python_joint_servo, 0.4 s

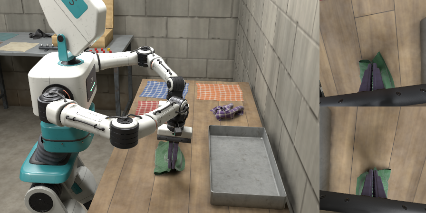R joints 88 35 -92 94 92 -89 -26, 468 -154 46, -7 1 -100, -99 9 7, 3. L joints 93 18 -99 85 98 -85 -29, 468 55 53, -8 1 -100, 99 -9 -8, 4. Torso joints 329. Base. Camera 432 -1441 876, -1 91 -41, 100 1 0
right.servo_j([1.530, 0.611, -1.605, 1.636, 1.601, -1.546, -0.453])
right.gripper.move(0.003)
left.servo_j([1.630, 0.314, -1.724, 1.483, 1.706, -1.481, -0.511])
left.gripper.move(0.004)
torso.move(0.329)
base.move(0.000, 0.000, 0.000)

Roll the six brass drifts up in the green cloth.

right.servo_j([1.539, 0.608, -1.599, 1.636, 1.609, -1.557, -0.450])
right.gripper.move(0.006)
left.servo_j([1.634, 0.316, -1.722, 1.494, 1.702, -1.479, -0.502])
left.gripper.move(0.006)
